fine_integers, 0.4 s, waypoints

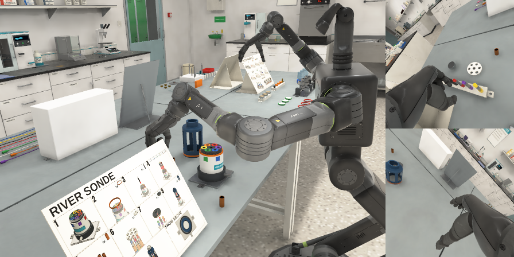R 382 -440 386, 0 0 -100, 100 0 0, 96, tips 15 -12 123, 21 106 124, 4 106 125, -13 107 122, -28 104 102. L 615 306 177, 0 0 -100, -87 -49 0, 14, tips 15 -26 124, 15 -67 126, 6 -44 74, -10 -40 66, -21 -39 60. Base. Camera 199 1235 626, 28 -90 -34, -96 -28 -3
38207,-43970,38591,-22179,-22210,-16,9600,1497,-1196,12309,2111,10565,12424,396,10618,12530,-1254,10668,12163,-2815,10436,10223,61452,30624,17686,-27150,15798,-27,1389,1474,-2636,12429,1500,-6698,12558,640,-4350,7430,-964,-4015,6590,-2123,-3911,5958,0,0,0

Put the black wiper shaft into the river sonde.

38252,-43971,38582,-22179,-22215,-7,9600,1493,-1193,12310,2113,10562,12425,394,10616,12531,-1256,10666,12164,-2816,10434,10224,66127,36014,18206,-30027,9150,-53,1445,1439,-2598,12474,1481,-6753,12564,630,-4362,7475,-967,-4025,6625,-2115,-3903,5991,-4,-15,-1
